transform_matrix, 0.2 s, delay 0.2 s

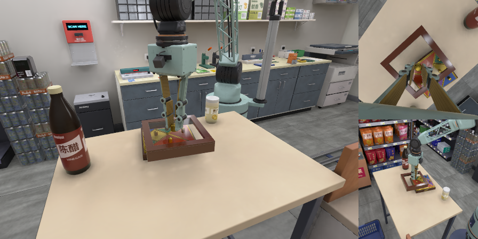R 770 -49 135, 2 1 -100, -20 -98 -1, 24. Base. Camera 1291 192 425, -83 -35 -44, -39 92 -1
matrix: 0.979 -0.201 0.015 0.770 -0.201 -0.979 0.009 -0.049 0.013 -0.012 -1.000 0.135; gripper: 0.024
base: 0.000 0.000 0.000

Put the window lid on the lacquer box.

matrix: 0.973 -0.231 -0.004 0.708 -0.231 -0.973 0.002 -0.105 -0.004 -0.001 -1.000 0.130; gripper: 0.000
